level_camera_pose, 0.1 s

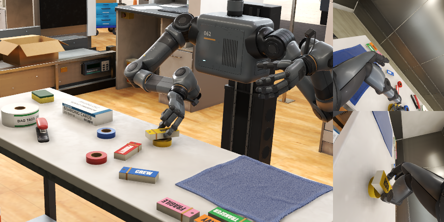R 9 613 1670, -59 76 -27, 28 -12 -95, 23, tips 17 18 123, 26 70 125, 6 45 64, -14 43 56. L 295 371 1514, -96 19 20, 14 -29 95, 96, tips 17 13 122, 29 -106 124, 6 -107 125, -18 -107 121. Camera 662, 1 31 95, 100 -3 0
R502653668441576473528488405023t500500500i500500500m500500500r500500500 L574593628404519520514471595096t500500500i500500500m500500500r500500500

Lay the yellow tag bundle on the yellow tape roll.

R502655668441576473528488405008t506531491i497470488
